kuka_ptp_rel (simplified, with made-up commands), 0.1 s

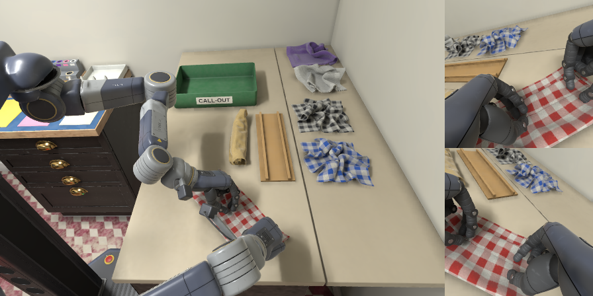R joints 28 74 -71 59 93 -63 -11, 620 -68 24, -20 28 -94, 77 64 2, 5, tips 15 32 124, 16 61 125, 6 44 74, -10 40 66, -21 39 60. L joints 16 80 -92 94 33 -89 117, 559 18 25, 26 -21 -94, -84 -53 -11, 2, tips 16 -40 122, 23 -58 124, 6 -57 123, -10 -40 64, -21 -39 58. Torso joints 565. Base. Camera 602 -388 641, -7 71 -70, 100 4 -7

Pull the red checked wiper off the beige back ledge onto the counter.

R: PTP_REL {A1 0.00, A2 -0.19, A3 0.03, A4 -0.20, A5 -0.03, A6 0.05, A7 -0.29}
R: GRIP(6.7)
L: PTP_REL {A1 -0.02, A2 -0.17, A3 -0.13, A4 0.01, A5 -0.18, A6 0.04, A7 0.12}
L: GRIP(15.8)
